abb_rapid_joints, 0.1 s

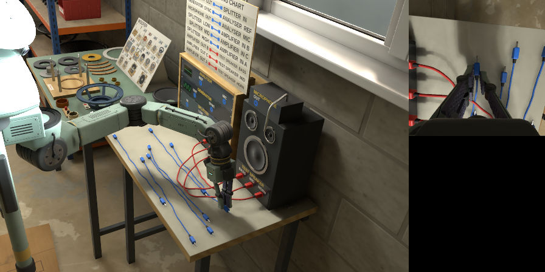R joints -24 89 82 96 -93 -84 14, 720 -272 47, 3 -24 -97, -100 -8 -1, 11. Torso joints 621. Base. Camera 69 -1115 954, 47 71 -52, 86 -51 7
MoveAbsJ [-23.9,88.9,82.2,95.8,-92.5,-84.4,13.6], vmax, fine, tool0;
g_MoveTo 10.8;
Set_torso [620.7];
Set_base [0.0,0.0,0.0];

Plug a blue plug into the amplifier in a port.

MoveAbsJ [-32.3,91.0,81.6,105.1,-94.4,-84.4,4.6], vmax, fine, tool0;
g_MoveTo 0.0;
Set_torso [617.1];
Set_base [0.3,0.0,0.0];
